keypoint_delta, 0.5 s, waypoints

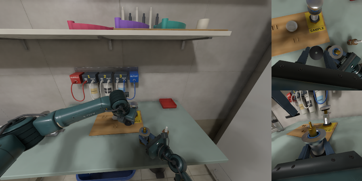R 48 480 363, -60 18 78, 79 0 61, 40. L -41 379 380, 13 91 39, 93 3 -38, 47. Base. Camera 521, 0 45 89, 100 0 0

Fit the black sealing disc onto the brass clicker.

R501501500508501507492502494 L582508482507499489525499505 B500500500
